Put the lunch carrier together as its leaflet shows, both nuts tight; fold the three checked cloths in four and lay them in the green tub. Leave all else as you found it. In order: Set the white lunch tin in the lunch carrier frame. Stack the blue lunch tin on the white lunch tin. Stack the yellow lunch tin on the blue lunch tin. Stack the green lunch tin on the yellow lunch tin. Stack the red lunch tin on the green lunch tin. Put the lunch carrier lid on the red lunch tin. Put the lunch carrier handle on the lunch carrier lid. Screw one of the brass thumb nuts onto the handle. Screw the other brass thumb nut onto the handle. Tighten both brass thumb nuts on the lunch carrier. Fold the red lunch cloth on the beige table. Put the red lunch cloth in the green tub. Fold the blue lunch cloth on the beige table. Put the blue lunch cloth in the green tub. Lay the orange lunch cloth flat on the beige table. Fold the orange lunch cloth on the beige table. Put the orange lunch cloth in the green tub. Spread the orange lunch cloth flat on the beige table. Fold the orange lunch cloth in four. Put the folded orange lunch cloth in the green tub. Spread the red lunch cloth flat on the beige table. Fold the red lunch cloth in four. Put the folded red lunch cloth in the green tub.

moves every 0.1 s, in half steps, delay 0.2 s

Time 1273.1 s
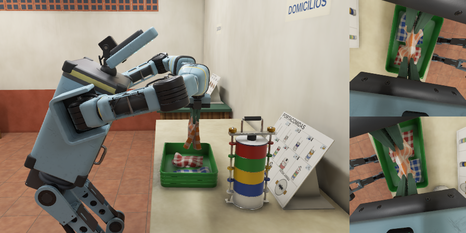C514 R522575542500598521600500501004e497528458 L519576562500598480400500499004e479516639

hold
hold
hold
hold
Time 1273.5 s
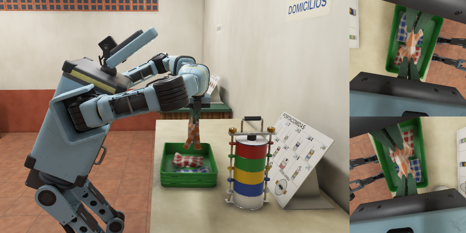C514 R522575542500598521600500501004e497528458 L519576562500598480400500499004e479516639

hold
hold
R500502496500500498500 L500502496500500498500
R501506488500500496500 L501506490500500496500
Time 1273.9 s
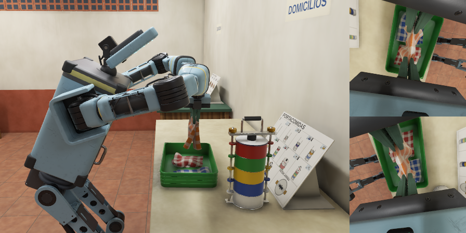C514 R522575542500598521600500501004e497528458 L519576562500598480400500499004e479516639

R502512478501500492500 L504512480501500492500
R503516470499502490500 L505518470499500488500
R506520462499502486500 L506522462499500486500
R506524456502500482500 L506524456500500484500
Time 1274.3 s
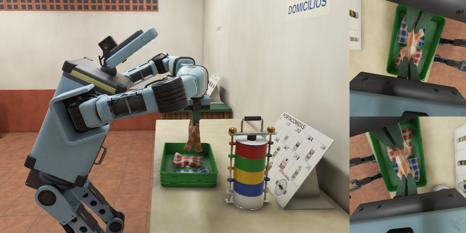C514 R522577538504598521600496501004e496528455 L520577559505598480400505499004e479516637

R505526452500500482500 L506526454500502482500e507494467
R504524454500502482500 L506526454500502482500e505490464
R506520460500502484500 L508522461500500484500
R505518468501500488500 L505518468499500488500
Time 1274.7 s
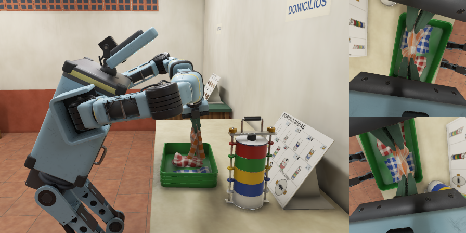C514 R523583528518596521598481500004e491531443 L521584548518596480402518500004e482516629

R502514478501500492500 L504514478499500490500
R501506486499500494500 L503508486
R501502494
L500502500500500498500
